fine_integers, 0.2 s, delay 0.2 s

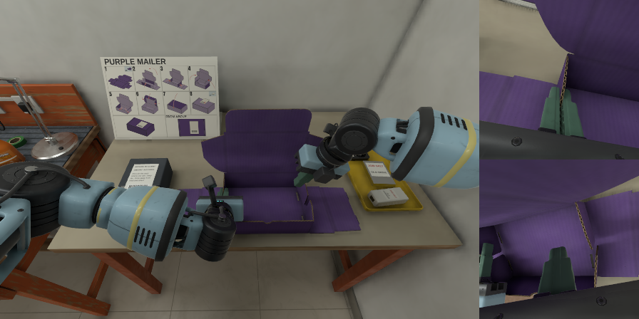R 509 -160 109, 13 31 -94, 1 -95 -31, 0. L 515 46 47, 84 -1 -54, -1 -100 1, 2. Base. Head 0 47. Camera 172 0 556, 68 0 -73, 0 -100 0
50868,-16007,10900,-28187,175,-1863,0,51519,4611,4747,27465,-5,15035,210,0,0,0,-1,8189

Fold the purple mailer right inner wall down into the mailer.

49606,-24035,11610,-28979,114,-1203,1537,51223,4581,4219,27316,-11,15269,0,-1,2,0,3,8189
